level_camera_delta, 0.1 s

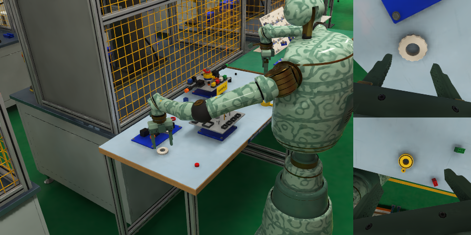R 439 783 1903, 0 100 0, 14 0 99, 110. L -131 940 1440, 4 99 -14, 97 0 25, 70. Base. Camera 990, -3 49 87, 100 7 0

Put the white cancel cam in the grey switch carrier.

R500500499 L499502502500500501500 B500500500
